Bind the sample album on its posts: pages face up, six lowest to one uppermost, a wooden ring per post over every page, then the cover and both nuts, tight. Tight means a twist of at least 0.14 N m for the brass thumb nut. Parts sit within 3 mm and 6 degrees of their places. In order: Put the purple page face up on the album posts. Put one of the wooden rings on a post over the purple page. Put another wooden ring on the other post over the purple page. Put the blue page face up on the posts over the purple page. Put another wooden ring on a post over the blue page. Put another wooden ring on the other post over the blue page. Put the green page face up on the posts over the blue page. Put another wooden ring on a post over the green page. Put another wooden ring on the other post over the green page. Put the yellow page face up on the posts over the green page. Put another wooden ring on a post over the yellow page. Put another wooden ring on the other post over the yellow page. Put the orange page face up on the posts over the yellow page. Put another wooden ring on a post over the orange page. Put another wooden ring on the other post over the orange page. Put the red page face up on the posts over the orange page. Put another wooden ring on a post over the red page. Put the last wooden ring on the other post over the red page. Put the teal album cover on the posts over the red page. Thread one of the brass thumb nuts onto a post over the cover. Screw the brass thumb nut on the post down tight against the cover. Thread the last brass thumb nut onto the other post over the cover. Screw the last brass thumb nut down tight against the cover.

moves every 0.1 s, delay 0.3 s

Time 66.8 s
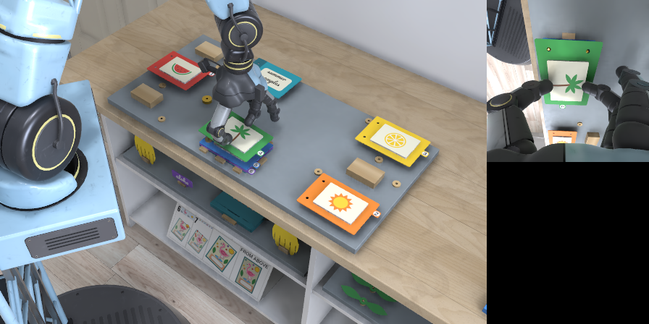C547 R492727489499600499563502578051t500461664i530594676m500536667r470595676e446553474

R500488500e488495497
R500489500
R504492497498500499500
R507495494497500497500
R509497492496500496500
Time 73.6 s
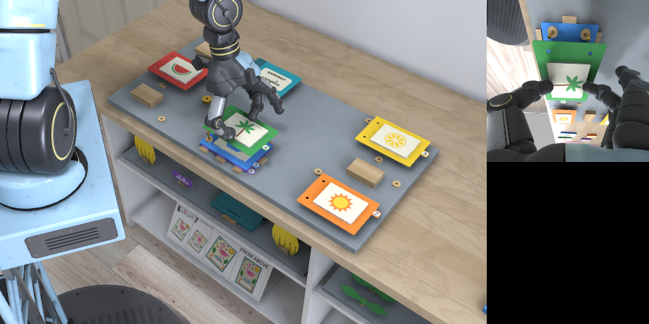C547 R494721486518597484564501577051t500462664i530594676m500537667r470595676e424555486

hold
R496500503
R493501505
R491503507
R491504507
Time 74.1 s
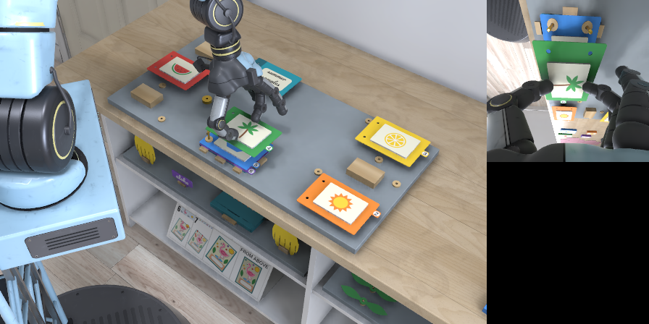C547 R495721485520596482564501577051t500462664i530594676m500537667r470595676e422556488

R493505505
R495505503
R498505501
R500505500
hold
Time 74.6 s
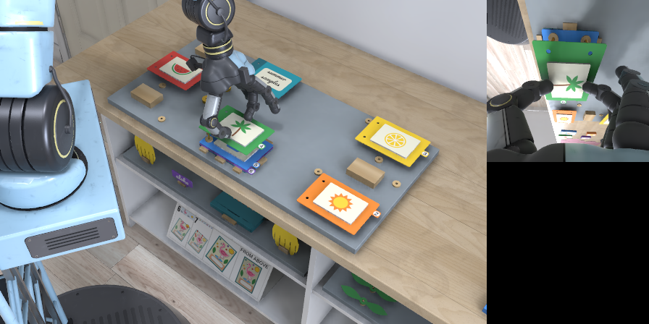C547 R491723488520596482564501577051t500462664i530594676m500537667r470595676e419557490

hold
hold
R500501500
R500502500
R500502500
R500502500
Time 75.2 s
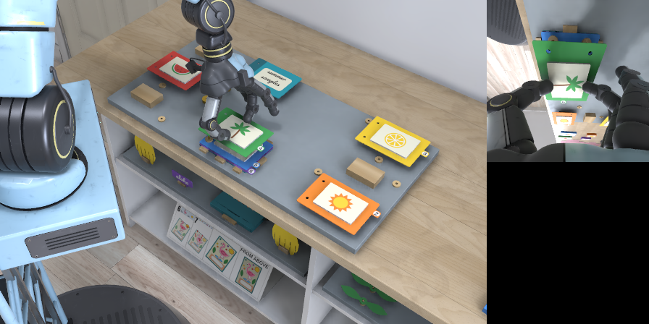C547 R491725489520596482564501577051t500462664i530594676m500537667r470595676e420558491

R500503500
R500503500
R500503500
R500503499
R500503499
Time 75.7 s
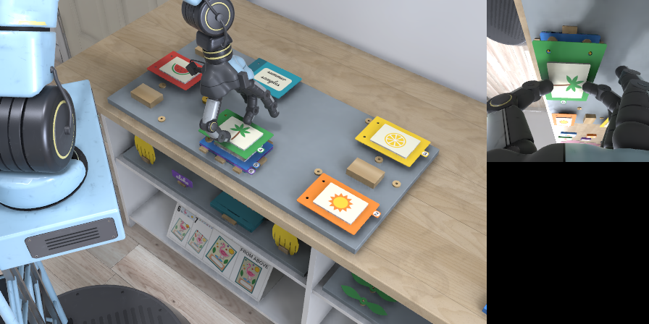C547 R491726489520596482564501577051t500462664i530594676m500537667r470595676e421558492

hold
hold
hold
R500505500
R500511500
R500513500
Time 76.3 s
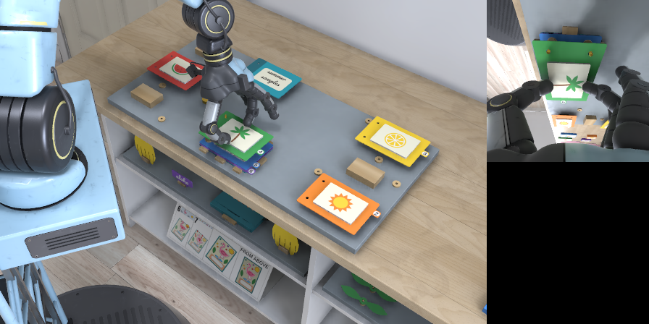C547 R491727489520596482564501577051t500462664i530594676m500537667r470595676e422559492

R500511500
R499507500
R500505500
hold
hold
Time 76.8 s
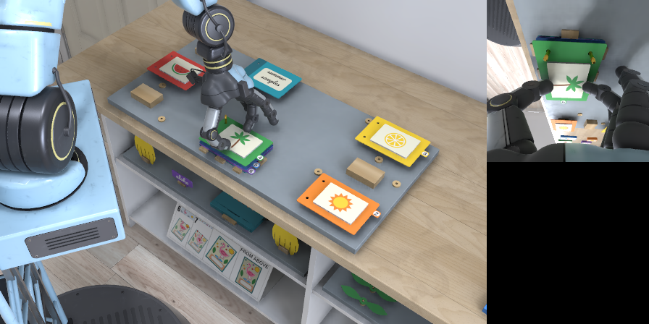C547 R491732489519596482564501577051t500462664i530594676m500537667r470595676e425562495

hold
Rt500504498m500494499
R500499499t500501500m500499500
R500497499t500499501m500501501
R500496500t500499502m500501502
R500497500t500499503m500502503
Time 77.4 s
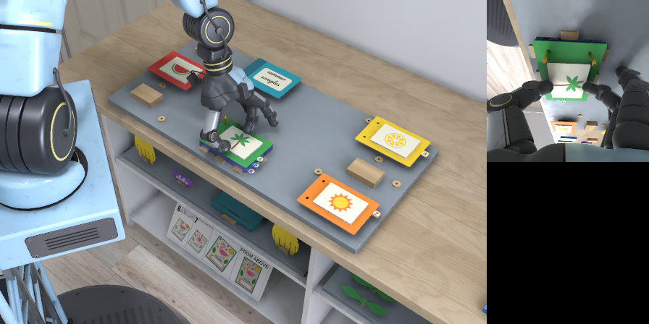C547 R491733489520596482564501577052t500462663i530594676m500537667r470595676e426563496

Rt500497504i500514493m500503503r500514493
Ri500520489m500503502r500520489
Rt500497502r500520488
R500499500t500500499i500520486m500500498r500519486
R500494500500499500500t500504492m500496492
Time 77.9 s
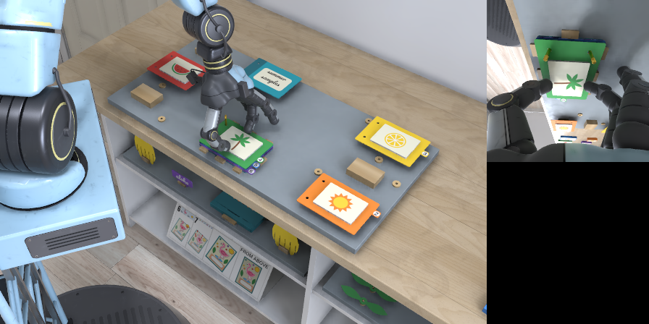C547 R491732489519597482564501577057t500460667i530600673m500540670r470602673e425562495

R498487501501497500500t500510489m500492489
R489486506502486502500t500510491m500490492
R477489511503474503500m500490496
R470494515503466504500m500490499
R467496517503463505500t500502500m500495500
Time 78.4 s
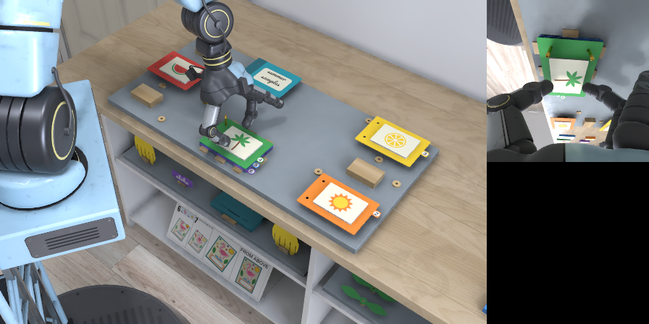C547 R490729489520597484561501579047t500464661i530624658m500535662r470624657e424560493

R467498518503462506500t500502501m500495500
R467499518503462507500t500503501m500495500
R467499518502462507500t500505501
R467500519501462507500t500505501
R467500519500462507500t500504500m500499500
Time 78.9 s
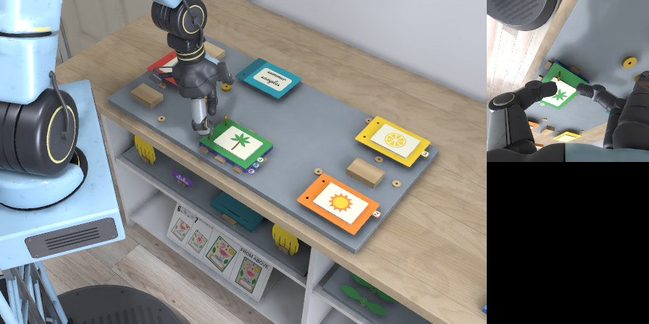C547 R474726497517599500503499600031t500470657i530624657m500524660r470625657e427550478

R467502519499462507500t500501500
R467504519499462507500t500501499i500499500m500497499r500499501
R467508519498463507500t500501500i500500499m500501500r500500499e522508503
R471514516498464506500i500501499m500499500e521513512
R476519513497467505500t500502500m500501500
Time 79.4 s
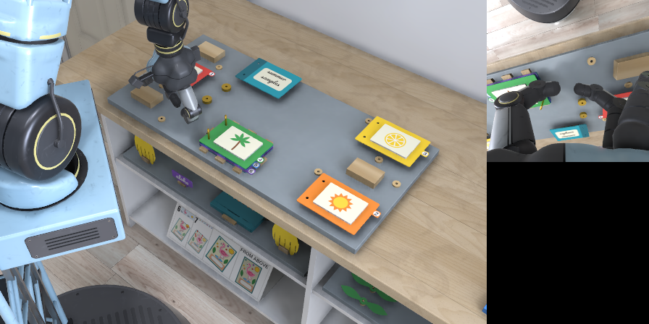C547 R457727507504600506440497580022t500475658i530624657m500520660r470625657e437547469

R486520508498477504500r500505496
R494518503499488503500r500505496
R499511500
Rr500502498
R500501500500500500500
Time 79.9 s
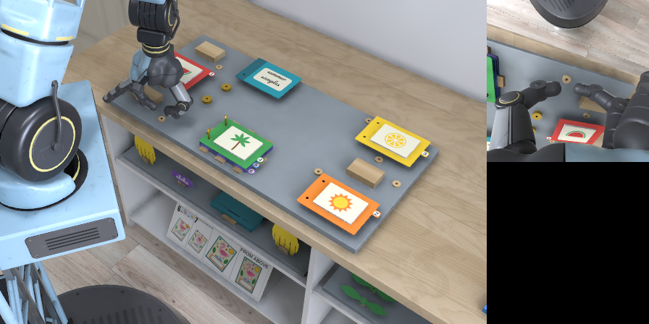C547 R445734513494600501408494538020t500477658i530625656m500520660r470622660e445554476

R500500499
hold
R500502499
R500506499t500501500m500499500
R500507500t500505500m500496500
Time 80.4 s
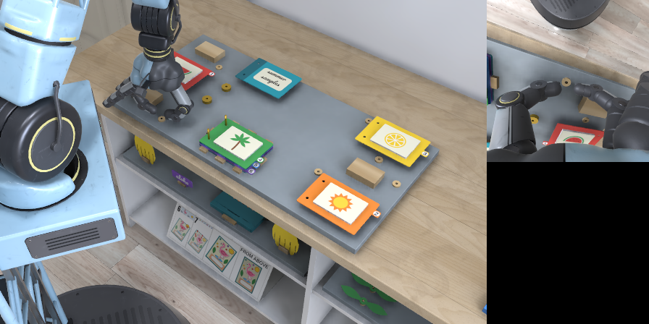C547 R445736513493600500407493536020t500477658i530625657m500520660r470625657e448556479

R500505500m500495500
R500503500
Rt500504500m500495500
R500501500m500495500
Rt500499500m500500501
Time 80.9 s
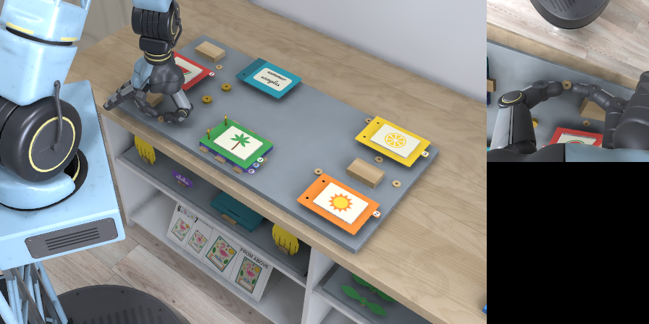C547 R445739513493600501407493536013t500481658i530625657m500517660r470625657e449558481

Rt500500499i500498502m500497498r500498502
Rt500501498i500493506m500495496r500493506
Rm500496497
R500496500t500504499i500492506m500495498r500493506
R500490500i500492506r500492506
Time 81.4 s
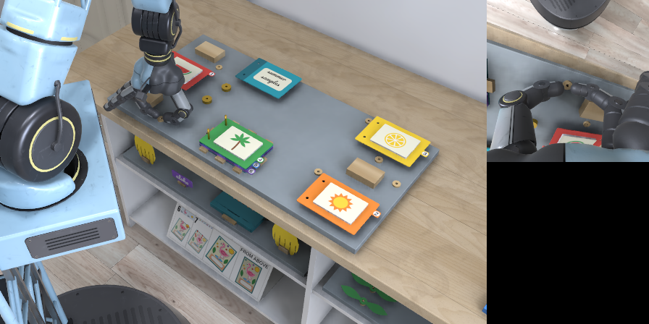C547 R445739513493600501407493536010t500481658i530624657m500515660r470624657e449558481

R500479500500501500500t500504498i500492506r500492506
R502471499500502500500i500492505
R509463494500505500500i500492505r500494504
R519461488500509500500
R532468481500511500500i500493504
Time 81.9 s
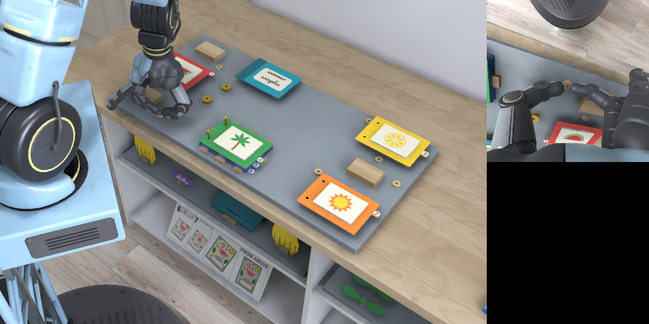C547 R445734513493600501407494537010t500482658i530612667m500515660r470612667e448556477

R541480475500512500500r500497502
R545492472500511501500
R544498472499511500500
R538502476499509500500
R531504481499507499500
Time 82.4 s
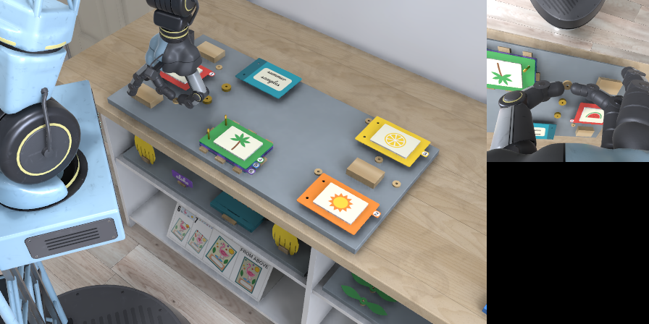C547 R459719504494600502415494552010t500482658i530602673m500515661r470607671e446545457

R521508486500505499500
R511511492500503499500e508505507
R504509497500502500500
hold
hold
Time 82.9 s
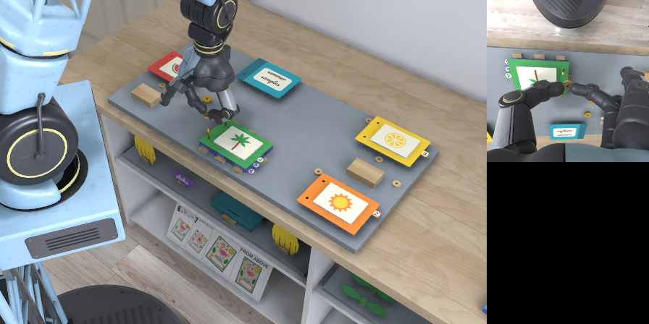C547 R475721494494600503422493562010t500482658i530601673m500515661r470606672e455546450

hold
R498503497
R497506494
R498509495
R499509498
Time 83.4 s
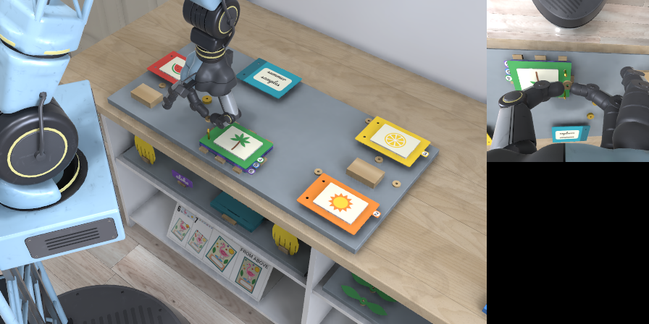C547 R475722494494600503423493563010t500482658i530601673m500515661r470606672e456547452

R500509500
R500507500
R500505500
R500505500
R500506499
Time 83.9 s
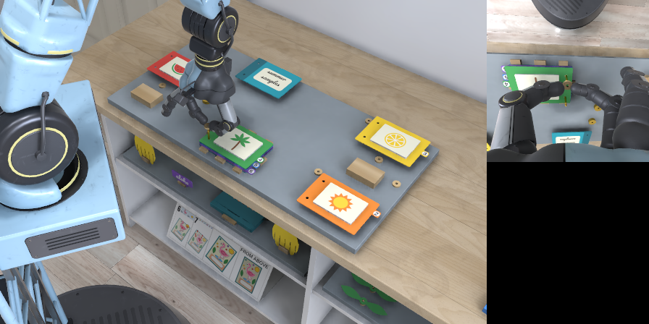C547 R475727493494600503423493563010t500482658i530601673m500515661r470606672e459549454

R500506500
R500504500
hold
hold
hold
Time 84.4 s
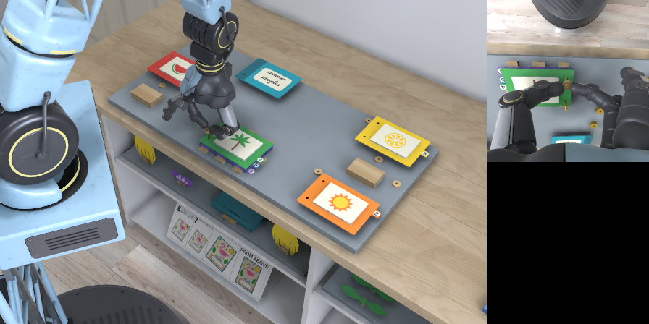C547 R475730493494600503423493563010t500482658i530601673m500515661r470606672e461551456

R499505500
R499511499
R500512499
R500508500
R500503500
hold
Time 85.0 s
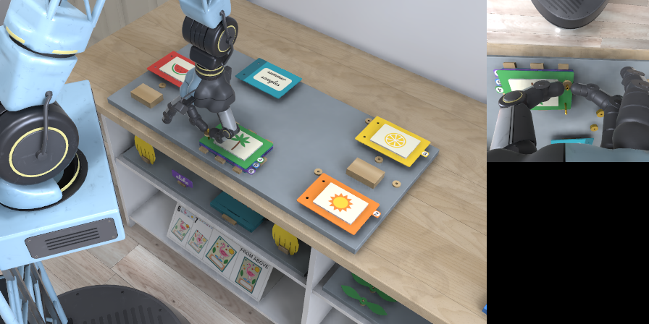C547 R475733492494600503423493563010t500482658i530601673m500515661r470606672e463553458

hold
hold
Rt500502499m500497499
R500499500t500501500m500499500
Rt500499500m500501500
hold
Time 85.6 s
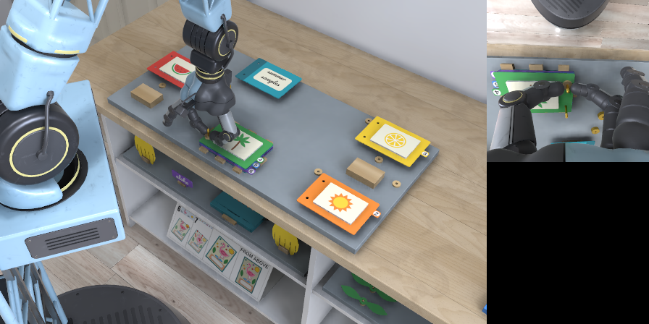C547 R475734492494600503423493563010t500482658i530601673m500515661r470606672e464554460

Rt500498500m500502500
Rt500496500i500510494m500505500r500508495
Rt500496500i500516490r500512492
Ri500516489m500504499r500514489
Ri500513490r500510492
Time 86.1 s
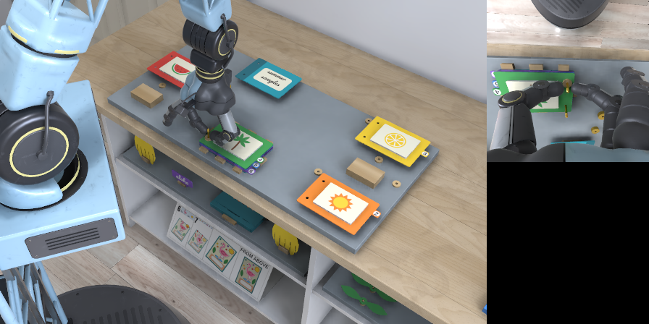C547 R475734492494600503423493563012t500481658i530601673m500516661r470606671e464554460

R500496500i500509493r500509492
R500489500i500506495r500509492
R504482500500502500500i500503497r500505496
R511477502500506500500r500505496
R524481504499512500500i500504496
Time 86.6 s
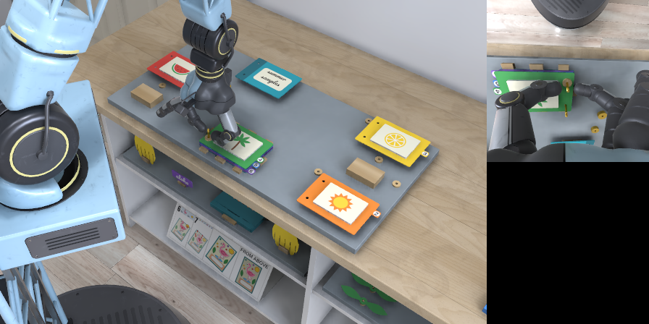C547 R475733493494600503423493563020t500477658i530623659m500521660r470620661e464554460

R540489507499519500500i500505496
R551497509500524500500
R556500509500526499500i500504496e515510508
R556500509500527499500e514512512
R556500510499527499500i500501499
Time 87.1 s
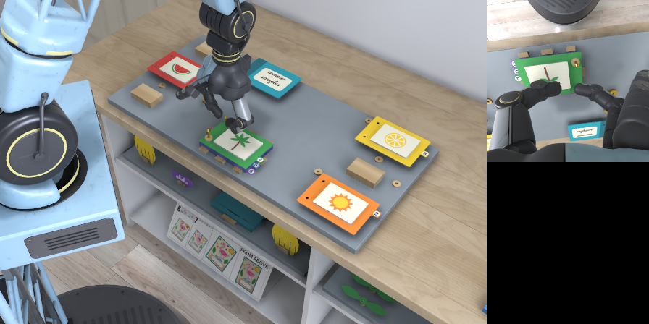C547 R487725495495600503437494578021t500477658i530622659m500521660r470623658e461550454

R556501509499527499500
R556501509500526499500
R555501510500526499500
R556501509500526499500
R555501509500526499500
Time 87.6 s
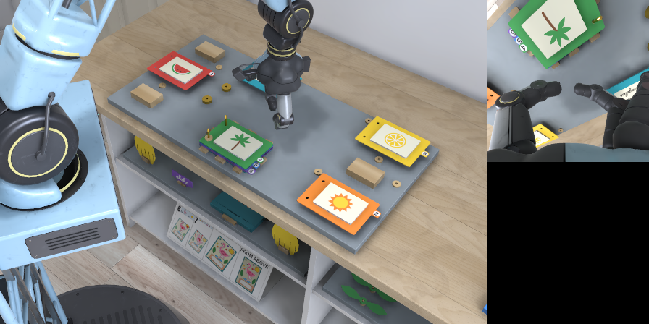C547 R515725500497600504481495598021t500477658i530625656m500521660r470623658e469556459

R555500509500526498500
R556501510500526498500e514523522
R555503510500526499500
R552507509499525499500
R548511507499524499500
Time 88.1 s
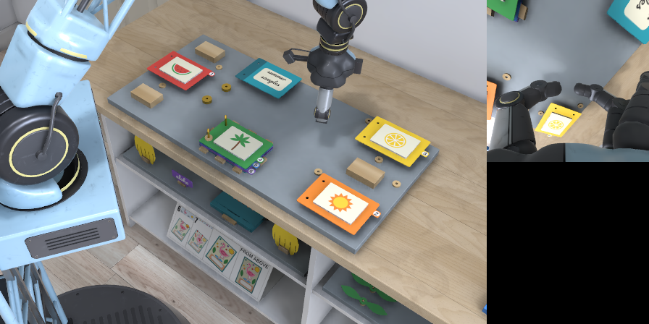C547 R544725505500600505527496596021t500477658i530625656m500521660r470623658e478566466

R538516506500521498500
R526522505500518498500
R514523502500512499500
R505520501500506499500
R501513499501502499500
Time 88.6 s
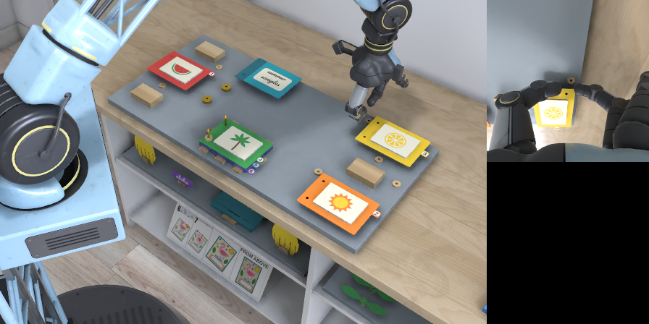C547 R568731510502600503565497576021t500477658i530625656m500521660r470623658e487580477

R499506499
hold
hold
hold
R499503500
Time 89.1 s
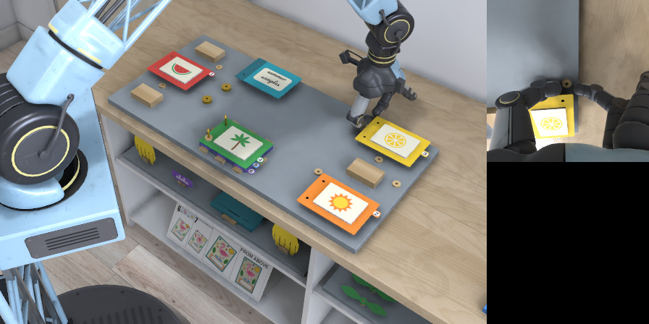C547 R570738510503600503571496570021t500477658i530625656m500521660r470623658e491587480

R499506501t500502500m500498500
R499507501t500505500m500495500
R500505500
R500505500m500495500
Rt500503500m500495500
Rm500495500
